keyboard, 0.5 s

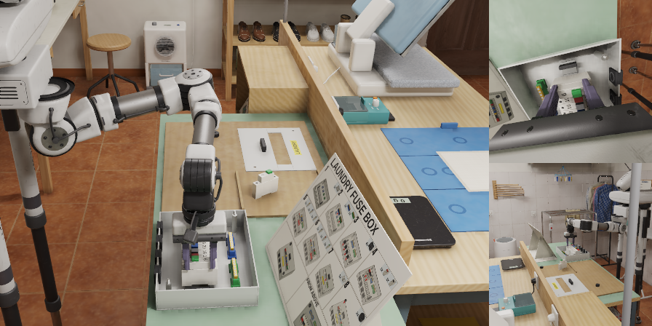R -67 803 948, 1 100 -1, -99 1 -10, 44. Base. Camera 881, 2 50 87, 100 -4 0

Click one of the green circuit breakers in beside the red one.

> d1 f16 x10
